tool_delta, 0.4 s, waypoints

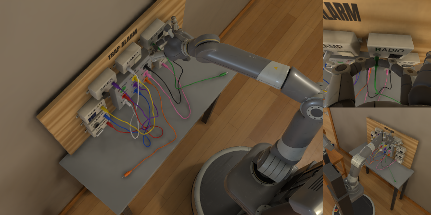R 8 1140 740, -62 64 46, 61 2 80, 5, tips 0 -17 159, 30 126 155, 0 12 160, -30 125 156. Base. Camera 1490, 2 92 38, 100 -3 0

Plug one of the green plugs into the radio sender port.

R500500500500500500505t500497500i500500500m500503500r500500500 B500500500
